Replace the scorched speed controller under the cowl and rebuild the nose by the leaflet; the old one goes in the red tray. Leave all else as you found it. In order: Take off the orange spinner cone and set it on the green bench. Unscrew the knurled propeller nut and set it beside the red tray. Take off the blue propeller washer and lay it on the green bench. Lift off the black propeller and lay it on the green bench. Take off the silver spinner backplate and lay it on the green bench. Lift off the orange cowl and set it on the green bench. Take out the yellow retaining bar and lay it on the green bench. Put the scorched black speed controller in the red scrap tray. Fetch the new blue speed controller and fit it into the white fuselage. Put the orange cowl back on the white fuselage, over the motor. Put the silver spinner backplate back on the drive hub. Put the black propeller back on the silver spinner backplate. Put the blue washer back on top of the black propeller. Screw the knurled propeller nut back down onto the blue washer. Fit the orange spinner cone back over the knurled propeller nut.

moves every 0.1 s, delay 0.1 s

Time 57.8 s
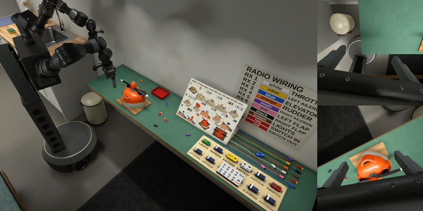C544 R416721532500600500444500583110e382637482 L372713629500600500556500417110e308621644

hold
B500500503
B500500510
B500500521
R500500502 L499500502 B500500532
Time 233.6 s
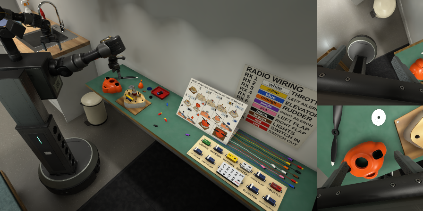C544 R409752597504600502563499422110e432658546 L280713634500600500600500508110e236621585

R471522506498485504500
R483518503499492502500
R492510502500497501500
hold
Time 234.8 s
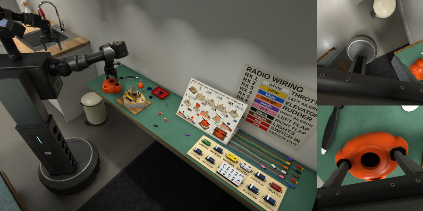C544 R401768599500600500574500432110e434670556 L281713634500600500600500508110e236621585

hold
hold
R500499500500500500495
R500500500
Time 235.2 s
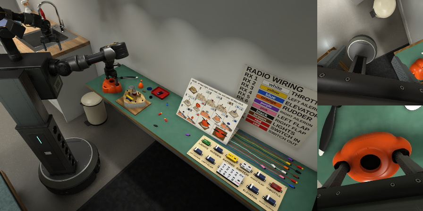C544 R400770599500600500574500432110e434672557 L280713634500600500600500508110e236621585

R500500500500500500495
hold
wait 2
R500490500
R501478499
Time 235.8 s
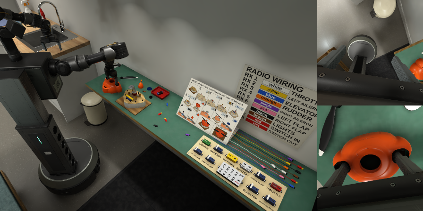C544 R400769599500600500574500432105e434672557 L281713634500600500600500508110e236621585

R505463495e494464485
R510452490e490451476
R518448483e489452462
R525449477
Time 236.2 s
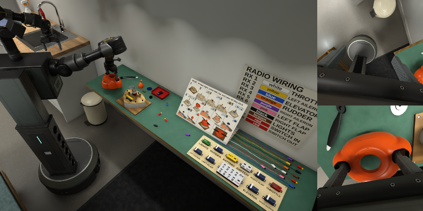C544 R403753596500600501574500432105e432660551 L280713634500600500600500508110e236621585

R533454471499500500500
R539459467
R542464464
R544467462
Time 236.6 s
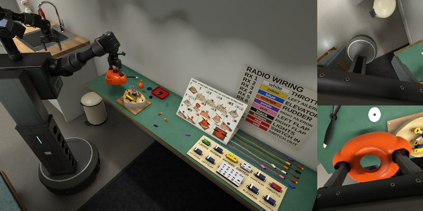C544 R417734584500600500574501432105e426644529 L281713634500600500600500508110e236621585

R545472461500500499505
R546477460
R548484459
R548490459
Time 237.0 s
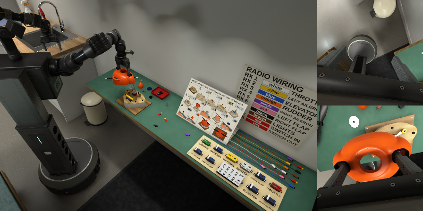C544 R436723567500600501574501432105e418637511 L280713634500600500600500508110e236621585

R543500464e498504487
R532510472e504510492
R519518484e508513496
R508523494
